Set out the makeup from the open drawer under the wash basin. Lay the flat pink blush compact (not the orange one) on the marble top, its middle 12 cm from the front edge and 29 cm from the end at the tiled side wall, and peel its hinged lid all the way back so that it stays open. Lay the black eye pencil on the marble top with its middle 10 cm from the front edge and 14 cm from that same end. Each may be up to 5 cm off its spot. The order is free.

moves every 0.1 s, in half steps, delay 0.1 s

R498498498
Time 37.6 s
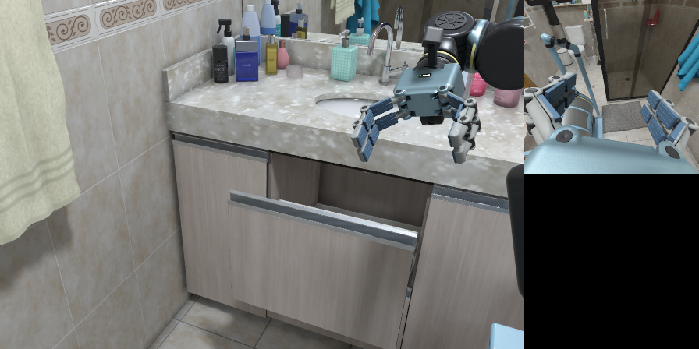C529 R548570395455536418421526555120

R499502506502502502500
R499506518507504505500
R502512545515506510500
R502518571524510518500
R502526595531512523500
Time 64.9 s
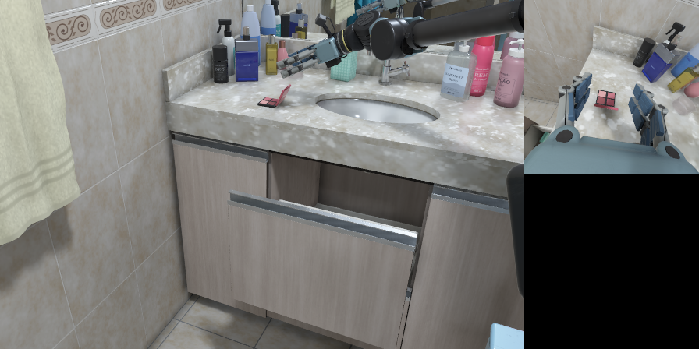C529 R522598593419546537541500591078

hold
hold
R504498484
R509500469500498500500
R517500440497496495500
R524500419494492489500
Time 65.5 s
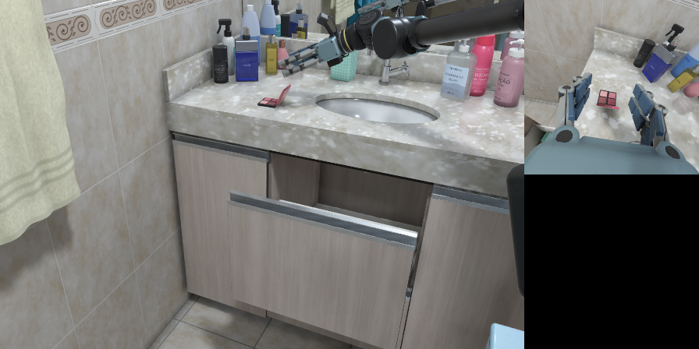C529 R523598590419545536541500591078

R532500395491488480500
R537502388487486476500
R538502382486484472500
R538504382484484469500
R538506382483484467500
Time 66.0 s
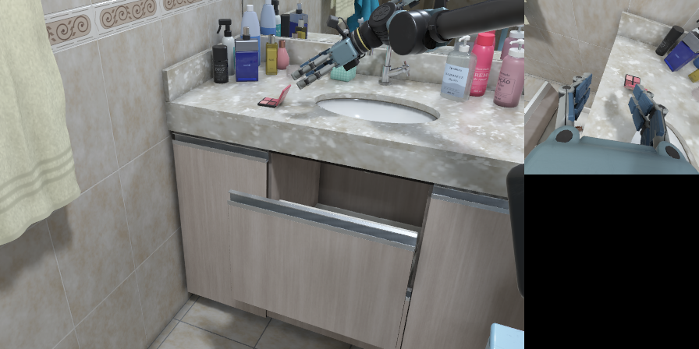C529 R532599563425562523531502595078

R538510382481484465500
R537520386481484463500
R536532390483486463500
R539550403483488463500
R535566412483488461490
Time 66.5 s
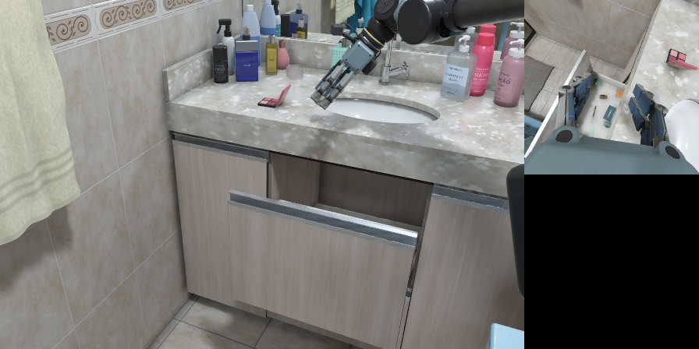C529 R542605535445583505521508597078

R531584430484488459500
R529596444486490459476
R524608463486494459500
R520614477488496458493
R516616486488496458500
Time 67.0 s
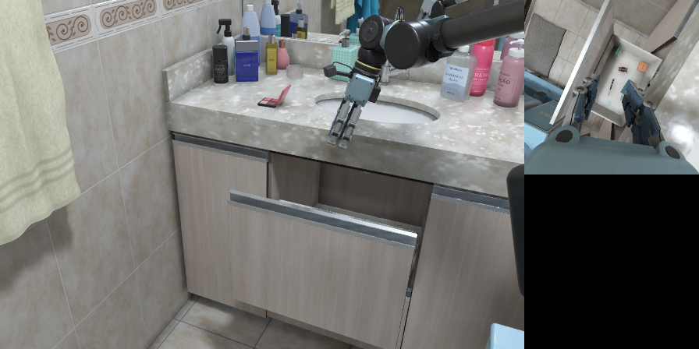C529 R549628521475597491517513598050

R516616490490498458500
R515618492492500456500
R515618492492500456500
R515618494494502457500
R515618494496504459500
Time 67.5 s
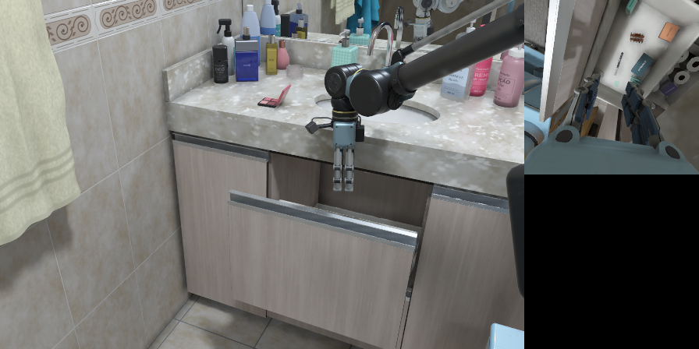C529 R554658518511598484521514597050

R513618494497504463500
R511618494498504471500
R509618495499502482500
R509618495499502490500
R511618496
